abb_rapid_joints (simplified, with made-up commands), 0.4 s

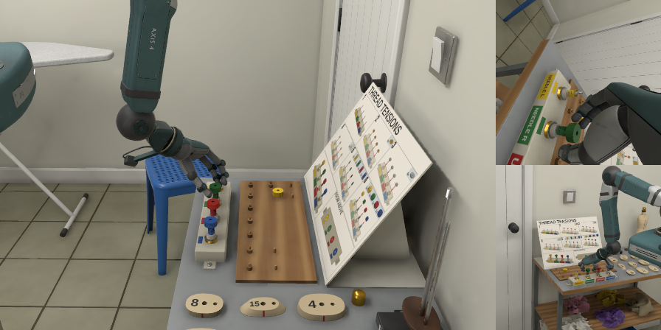R joints -12 65 128 -62 -49, 483 77 76, 43 -37 -83, 65 76 0, 37, tips 15 21 125, 21 73 125, 4 73 126. Torso joints 819. Camera 329 -836 615, 22 86 -46, 97 -25 0
MoveAbsJ [-12.3,65.3,128.3,-62.2,-48.7], v10, fine, tool0;
g_MoveTo 37.4;
Set_thumb [15.0,20.7,124.6];
Set_index [21.1,72.8,125.4];
Set_middle [3.9,73.3,125.6];
Set_torso [819.3];

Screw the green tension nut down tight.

MoveAbsJ [-12.4,65.3,128.2,-62.1,-48.8], v10, fine, tool0;
g_MoveTo 19.1;
Set_thumb [15.0,33.7,124.6];
Set_index [21.1,60.8,125.4];
Set_middle [3.9,60.3,125.6];
